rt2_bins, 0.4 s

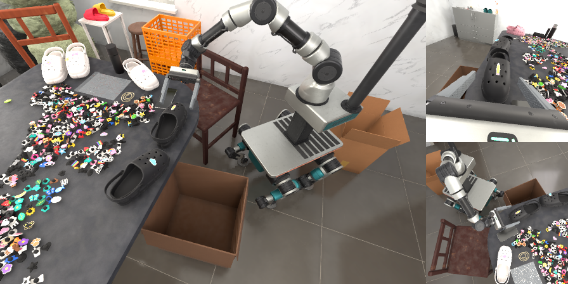R 650 -175 822, 56 71 -42, 79 -62 0, 124. Camera 810 504 1438, -28 -54 -79, -90 43 2

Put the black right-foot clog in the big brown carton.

0 129 130 99 128 128 126 8
